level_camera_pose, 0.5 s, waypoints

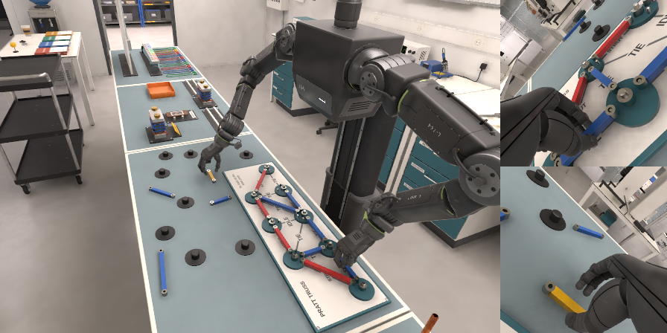R -135 706 1029, 0 100 0, -92 0 -40, 31, tips 13 18 105, 20 61 105, 5 61 105, -9 34 56, -18 33 50. L 286 706 592, 1 100 -4, 95 0 30, 6, tips 13 -31 105, 18 -51 106, 4 -50 106, -8 -34 56, -18 -33 50. Base. Camera 737, 2 55 83, 100 -3 0
R466677507500600500408500460031t500500500i500500500m500500500r500500500l500500500 L571677398501600496595500530006t500500500i500500500m500500500r500500500l500500500 B500500500

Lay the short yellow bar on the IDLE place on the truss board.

R466681507500600500408500461031t500500499i499500500 L571677398501600496595500530000t500478491i499511496m500509496
